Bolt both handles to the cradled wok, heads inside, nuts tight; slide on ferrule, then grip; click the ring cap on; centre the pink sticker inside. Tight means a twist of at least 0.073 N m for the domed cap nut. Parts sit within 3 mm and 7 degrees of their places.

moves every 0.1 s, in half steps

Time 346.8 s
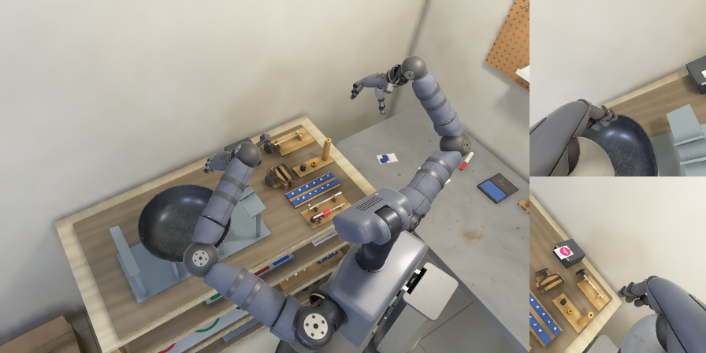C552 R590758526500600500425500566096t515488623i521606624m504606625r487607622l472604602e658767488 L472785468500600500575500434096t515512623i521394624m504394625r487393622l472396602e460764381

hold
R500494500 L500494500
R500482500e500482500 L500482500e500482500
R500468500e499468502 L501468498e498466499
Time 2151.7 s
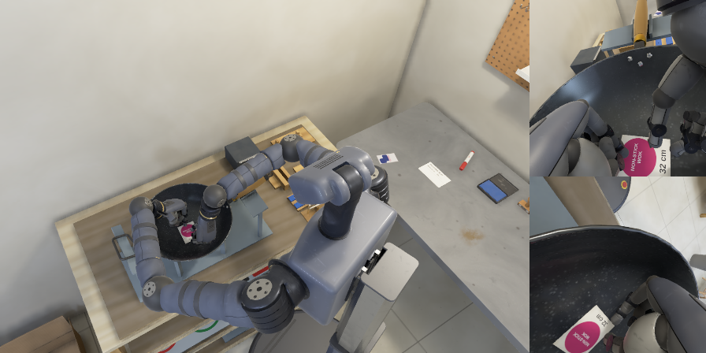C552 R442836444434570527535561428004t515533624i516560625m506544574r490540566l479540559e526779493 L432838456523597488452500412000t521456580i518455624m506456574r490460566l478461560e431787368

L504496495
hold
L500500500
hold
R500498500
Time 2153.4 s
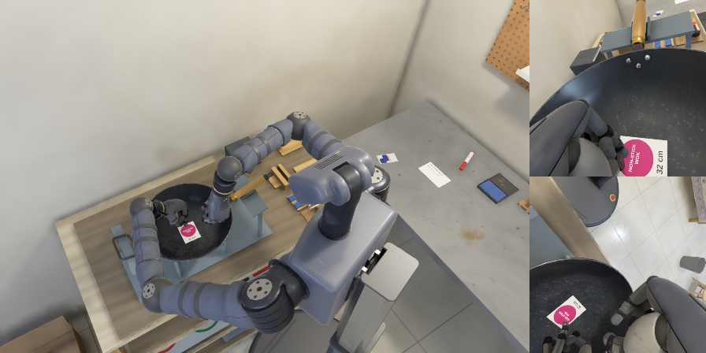C552 R456798442434570527535561428004t515533624i516560625m506544574r490540566l479540559e529759501 L432838455523597488452500412000t521456580i518455624m506456574r490460566l478461560e431788367

R510476498
hold
hold
hold
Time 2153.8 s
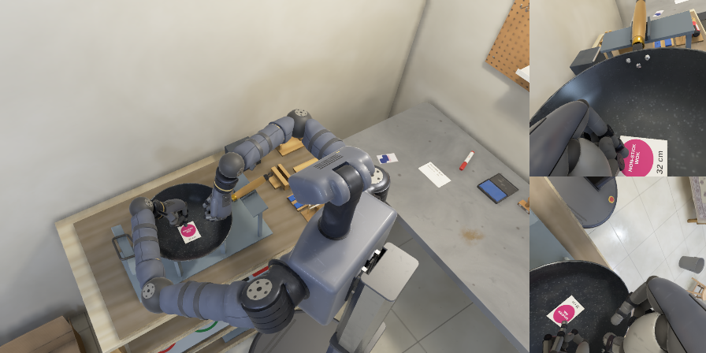C552 R457795441434570527535561428004t515533624i516560625m506544574r490540566l479540559e529758501 L432838455523597488452500412000t521456580i518455624m506456574r490460566l478461560e431788367

L508508493
L516514485
L516518485
L512516488e498502484
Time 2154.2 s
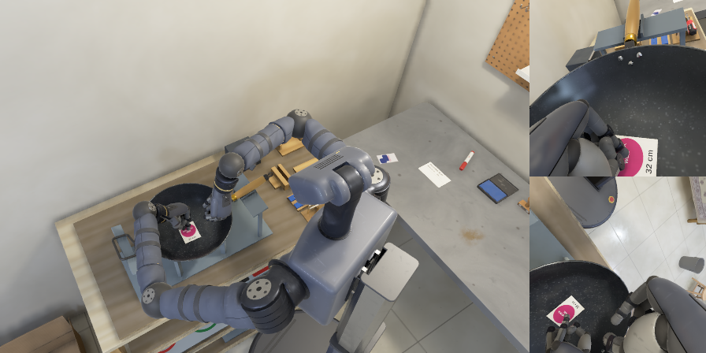C552 R457795441434570527535561428004t515533624i516560625m506544574r490540566l479540559e529758501 L435841453523597488452500412000t521456580i518455624m506456574r490460566l478461560e431789364

L508512493
L503506499
L502506501
L499504502
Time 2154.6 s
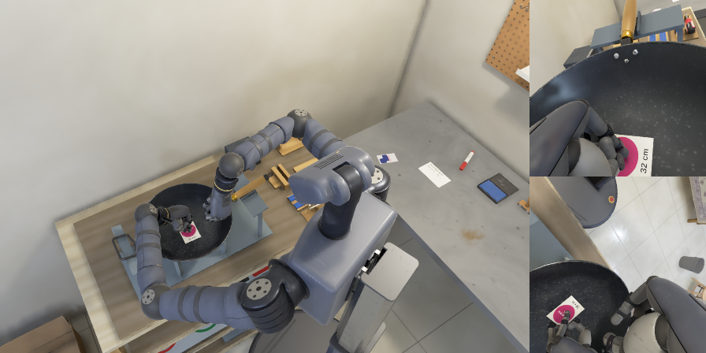C552 R457795441434570527535561428004t515533624i516560625m506544574r490540566l479540559e529758501 L435843452523597488452500412000t521456580i518455624m506456574r490460566l478461560e431789363

L499502502
L498502504
L498502504
L498500504
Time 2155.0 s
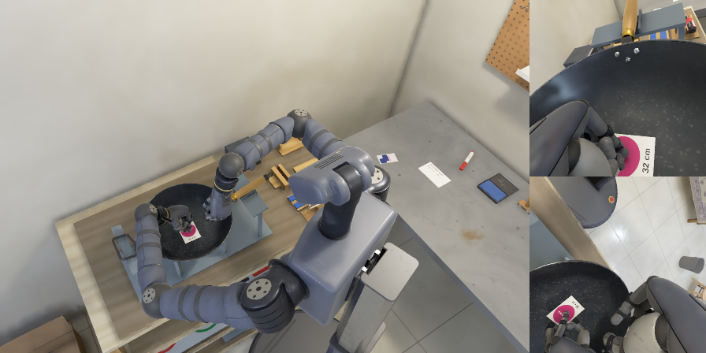C552 R457795441434570527535561428004t515533624i516560625m506544574r490540566l479540559e529758501 L435843453523597488452500412000t521456580i518455624m506456574r490460566l478461560e431790364

L498500504
L497500503
hold
L499500502
hold
